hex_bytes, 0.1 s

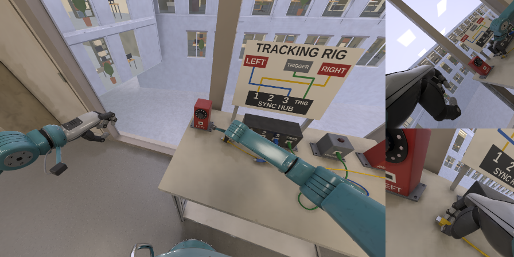R 178 553 456, -17 98 13, 59 0 80, 12, tips 15 33 124, 24 60 125, 6 60 125. L -291 353 337, 24 82 52, -50 56 -66, 16, tips 17 -25 107, 17 -68 108, 6 -43 74. Base. Head 0 46. Camera 570, 0 72 70, 100 0 0

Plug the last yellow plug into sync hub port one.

8098007FE800800800FFF800800800800800800800800800800800800800800800D4B800800800800800800800800800800800800800800
